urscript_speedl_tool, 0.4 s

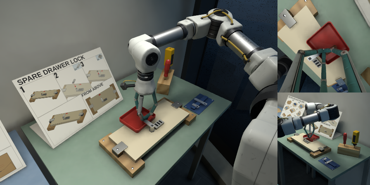R 35 550 579, 0 100 -1, 34 1 94, 0, tips 0 -6 199, 5 3 199, -6 4 199. Base. Camera 625, 2 58 81, 100 -3 0

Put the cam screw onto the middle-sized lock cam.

speedl(in_tool([0.010, -0.001, -0.006, 0.18, -0.06, -0.09]), a=5)
rq_move(255)
set_thumb([0.000, 0.000, 0.000])
set_index([0.000, 0.000, 0.000])
set_middle([0.000, 0.000, 0.000])
set_base([0.000, 0.000, 0.000])
